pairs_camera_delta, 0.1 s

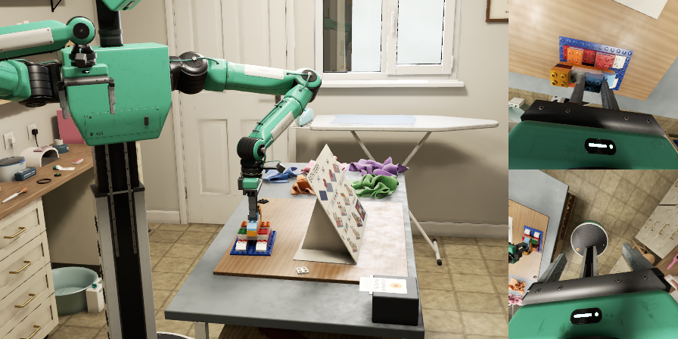R -434 -152 1539, 3 96 27, -92 13 -36, 110. L -2 136 1886, 3 96 27, -14 27 -95, 31. Base. Camera 1604, -3 -96 -27

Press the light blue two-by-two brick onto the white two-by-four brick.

R: position x=+0 y=+0 z=+0 rotation rx=+0.0 ry=+0.0 rz=-0.1 | L: position x=-4 y=+4 z=+0 rotation rx=-0.1 ry=-0.1 rz=+0.6 grip=-10 | base forward=+0 left=+0 turn_left=+0.0
